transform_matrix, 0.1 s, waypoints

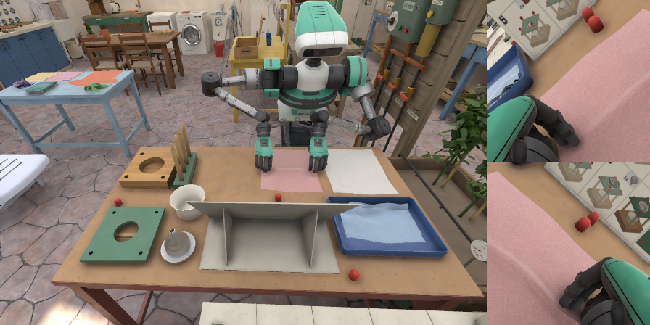R 471 -233 15, 1 0 -100, 100 5 1, 39, tips 15 11 124, 21 63 125, 4 68 125, -13 61 122, -28 65 109. L 477 -35 15, 1 1 -100, -99 12 -1, 35, tips 15 -16 125, 21 -61 126, 4 -71 126, -13 -60 122, -28 -71 110. Base. Camera 1271 -289 696, -77 -5 -63, -3 100 -3
right matrix: -0.051 0.999 0.009 0.471 0.999 0.051 -0.005 -0.233 -0.005 0.009 -1.000 0.015; gripper: 0.039; thumb: 0.015 0.011 0.124; index: 0.021 0.063 0.125; middle: 0.004 0.068 0.125; ring: -0.013 0.061 0.122; little: -0.028 0.065 0.109
left matrix: -0.115 -0.993 0.014 0.477 -0.993 0.115 0.009 -0.035 -0.010 -0.013 -1.000 0.015; gripper: 0.035; thumb: 0.015 -0.016 0.125; index: 0.021 -0.061 0.126; middle: 0.004 -0.071 0.126; ring: -0.013 -0.060 0.122; little: -0.028 -0.071 0.110
base: 0.000 0.000 0.000

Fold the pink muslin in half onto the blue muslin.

right matrix: -0.049 0.999 0.021 0.472 0.999 0.049 -0.006 -0.233 -0.007 0.021 -1.000 0.014; gripper: 0.034; index: 0.021 0.057 0.125; middle: 0.004 0.062 0.125; ring: -0.013 0.055 0.122; little: -0.028 0.060 0.109
left matrix: -0.114 -0.993 0.012 0.477 -0.993 0.114 0.010 -0.035 -0.011 -0.011 -1.000 0.013; gripper: 0.025; thumb: 0.015 -0.024 0.125; index: 0.021 -0.054 0.126; middle: 0.004 -0.073 0.125; ring: -0.013 -0.054 0.121; little: -0.028 -0.066 0.110
